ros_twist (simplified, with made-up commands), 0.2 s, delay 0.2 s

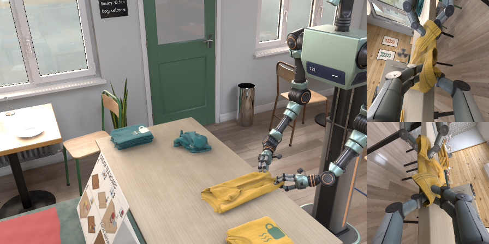R 406 -63 3, 73 63 -26, 34 -1 94, 1, tips 0 -6 142, 12 13 145, -12 12 145. L 408 48 0, 72 -65 -26, -34 0 -94, 1, tips 0 5 141, 12 -10 144, -12 -16 146. Base. Camera 1449 1080 1035, -41 -80 -43, -88 47 -4

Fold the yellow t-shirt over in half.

right_twist: {linear: {x: -0.001, y: 0.001, z: 0.006}, angular: {x: 0.00, y: 0.00, z: 0.00}}
right_gripper: {position: 0.000}
right_thumb: {thumb_x: 0.000, thumb_y: 0.000, thumb_z: 0.000}
right_index: {index_x: 0.000, index_y: 0.000, index_z: 0.000}
right_middle: {middle_x: 0.000, middle_y: 0.000, middle_z: 0.000}
left_twist: {linear: {x: 0.002, y: -0.005, z: -0.008}, angular: {x: 0.00, y: 0.00, z: 0.00}}
left_gripper: {position: 0.000}
left_thumb: {thumb_x: 0.000, thumb_y: -0.006, thumb_z: -0.003}
left_index: {index_x: 0.000, index_y: 0.000, index_z: 0.000}
left_middle: {middle_x: 0.000, middle_y: 0.005, middle_z: -0.003}
cmd_vel: {linear: {x: 0.000, y: 0.000}, angular: {z: 0.00}}
